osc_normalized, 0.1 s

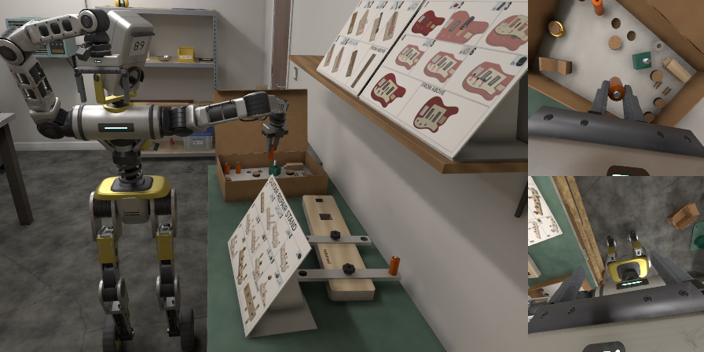R 278 22 512, 0 0 -100, 0 -100 0, 110. L -132 595 190, -19 -10 -98, -44 90 0, 24. Base. Camera 1418 317 783, -90 14 -42, 14 99 4

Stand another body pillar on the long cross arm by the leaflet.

[0.000, 0.000, 0.000, 0.000, 0.000, 0.000, -1.00, 0.107, 0.077, 0.038, 0.003, -0.002, 0.085, 1.00, 0.000, 0.000, 0.000]
